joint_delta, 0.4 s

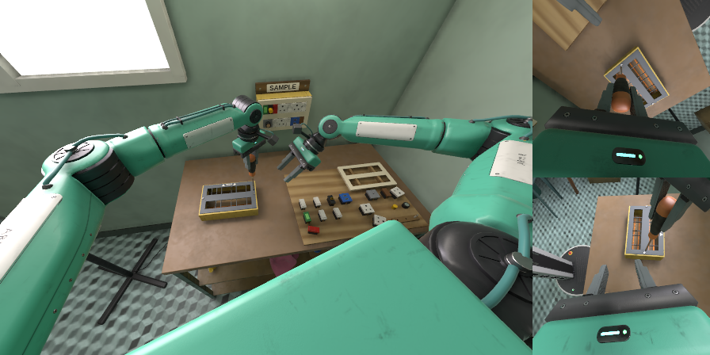R joints 86 76 -98 117 118 -52 -60, 489 -267 252, 7 67 -74, 100 -7 3, 50. L joints 88 -8 -91 65 88 -89 -83, 587 -180 246, -1 0 -100, -40 92 1, 28. Torso joints 705. Base. Head -24 49. Camera 127 -35 713, 60 -27 -75, -41 -91 0

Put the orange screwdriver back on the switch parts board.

R497539515591512498525500 L490501512500484494986472 T502 B500500500 E501500
